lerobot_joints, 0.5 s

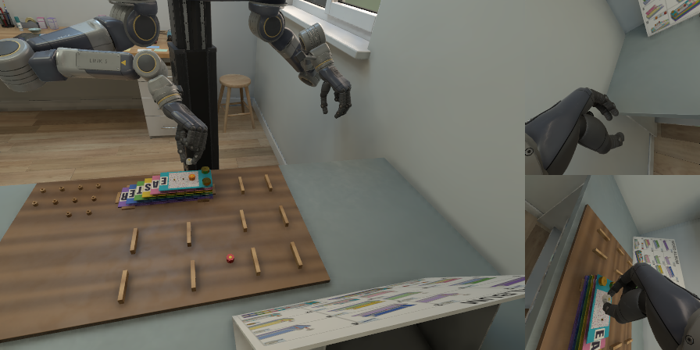R joints 70 76 -103 132 36 -60 13, 414 -175 897, 37 -29 -88, 62 78 0, 4, tips 14 33 125, 16 60 126, 7 44 67, -10 42 60, -21 40 55. L joints 85 53 -76 136 34 -97 46, 391 308 945, 10 3 -99, -94 -34 -11, 30, tips 15 -24 125, 24 -69 125, 6 -69 126, -10 -40 66, -21 -39 60. Torso joints 527. Base. Camera 1000 -305 1311, -67 41 -62, 47 88 8
{"right_j1.pos": 69.8, "right_j2.pos": 75.7, "right_j3.pos": -102.7, "right_j4.pos": 132.5, "right_j5.pos": 35.9, "right_j6.pos": -59.9, "right_j7.pos": 12.6, "right_grip.pos": 4, "right_thumb_x.pos": 14.4, "right_thumb_y.pos": 33.4, "right_thumb_z.pos": 124.8, "right_index_x.pos": 15.8, "right_index_y.pos": 60.4, "right_index_z.pos": 126.1, "right_middle_x.pos": 6.7, "right_middle_y.pos": 43.9, "right_middle_z.pos": 67.3, "right_ring_x.pos": -9.6, "right_ring_y.pos": 41.6, "right_ring_z.pos": 59.7, "right_little_x.pos": -21.0, "right_little_y.pos": 40.2, "right_little_z.pos": 54.6, "left_j1.pos": 85.1, "left_j2.pos": 52.9, "left_j3.pos": -76.0, "left_j4.pos": 135.7, "left_j5.pos": 33.6, "left_j6.pos": -97.0, "left_j7.pos": 46.0, "left_grip.pos": 31, "left_thumb_x.pos": 15.2, "left_thumb_y.pos": -23.9, "left_thumb_z.pos": 124.6, "left_index_x.pos": 23.6, "left_index_y.pos": -69.3, "left_index_z.pos": 125.3, "left_middle_x.pos": 6.0, "left_middle_y.pos": -68.8, "left_middle_z.pos": 125.7, "left_ring_x.pos": -9.7, "left_ring_y.pos": -40.2, "left_ring_z.pos": 66.1, "left_little_x.pos": -21.5, "left_little_y.pos": -39.3, "left_little_z.pos": 59.7, "t1.pos": 527.5, "forward.pos": 0.0, "left.pos": 0.0, "turn_left.pos": 0.0}

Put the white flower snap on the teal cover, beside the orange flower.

{"right_j1.pos": 58.4, "right_j2.pos": 70.0, "right_j3.pos": -98.8, "right_j4.pos": 129.9, "right_j5.pos": 25.5, "right_j6.pos": -83.3, "right_j7.pos": 32.5, "right_grip.pos": 0, "right_thumb_x.pos": 16.4, "right_thumb_y.pos": 39.9, "right_thumb_z.pos": 122.8, "right_index_x.pos": 16.4, "right_index_y.pos": 54.4, "right_index_z.pos": 124.0, "right_middle_x.pos": 6.6, "right_middle_y.pos": 43.9, "right_middle_z.pos": 66.9, "right_ring_x.pos": -9.6, "right_ring_y.pos": 41.6, "right_ring_z.pos": 60.1, "right_little_x.pos": -21.1, "right_little_y.pos": 40.2, "right_little_z.pos": 54.3, "left_j1.pos": 85.1, "left_j2.pos": 52.9, "left_j3.pos": -76.0, "left_j4.pos": 135.7, "left_j5.pos": 33.6, "left_j6.pos": -97.0, "left_j7.pos": 46.0, "left_grip.pos": 31, "left_thumb_x.pos": 15.1, "left_thumb_y.pos": -24.1, "left_thumb_z.pos": 124.5, "left_index_x.pos": 23.6, "left_index_y.pos": -69.0, "left_index_z.pos": 125.0, "left_middle_x.pos": 5.9, "left_middle_y.pos": -68.5, "left_middle_z.pos": 125.7, "left_ring_x.pos": -9.7, "left_ring_y.pos": -40.3, "left_ring_z.pos": 65.6, "left_little_x.pos": -21.3, "left_little_y.pos": -39.0, "left_little_z.pos": 59.6, "t1.pos": 527.2, "forward.pos": 0.0, "left.pos": 0.0, "turn_left.pos": 0.0}
